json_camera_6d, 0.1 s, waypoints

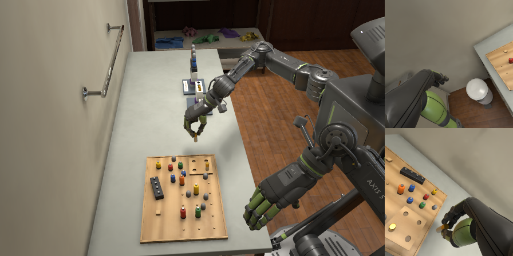R 12 18 1329, 0 79 62, -100 5 -6, 5, tips 15 35 124, 25 57 126, 6 54 125, -10 42 56, -22 42 51. L 179 185 761, 1 79 61, 96 -18 21, 96, tips 15 12 123, 21 -106 124, 4 -106 125, -13 -107 122, -28 -104 102. Base. Camera 949, -1 -79 -61
{"right": {"position": [0.012, 0.018, 1.329], "rotation": [0.082, 0.615, -0.784, -0.997, 0.054, -0.061], "gripper": 0.005, "thumb": [0.015, 0.035, 0.124], "index": [0.025, 0.057, 0.126], "middle": [0.006, 0.054, 0.125], "ring": [-0.010, 0.042, 0.056], "little": [-0.022, 0.042, 0.051]}, "left": {"position": [0.179, 0.185, 0.761], "rotation": [-0.278, -0.583, 0.763, 0.961, -0.179, 0.212], "gripper": 0.096, "thumb": [0.015, 0.012, 0.123], "index": [0.021, -0.106, 0.124], "middle": [0.004, -0.106, 0.125], "ring": [-0.013, -0.107, 0.122], "little": [-0.028, -0.104, 0.102]}, "base": [0.000, 0.000, 0.000]}

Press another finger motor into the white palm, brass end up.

{"right": {"position": [0.014, -0.027, 1.358], "rotation": [0.082, 0.616, -0.783, -0.997, 0.056, -0.060], "gripper": 0.000, "thumb": [0.017, 0.046, 0.121], "index": [0.023, 0.049, 0.123], "middle": [0.006, 0.051, 0.123], "ring": [-0.010, 0.043, 0.056], "little": [-0.021, 0.041, 0.052]}, "left": {"position": [0.179, 0.186, 0.761], "rotation": [-0.278, -0.583, 0.763, 0.961, -0.179, 0.213], "gripper": 0.096, "thumb": [0.015, 0.012, 0.123], "index": [0.021, -0.106, 0.124], "middle": [0.004, -0.106, 0.125], "ring": [-0.013, -0.107, 0.122], "little": [-0.028, -0.104, 0.102]}, "base": [0.000, 0.000, 0.000]}
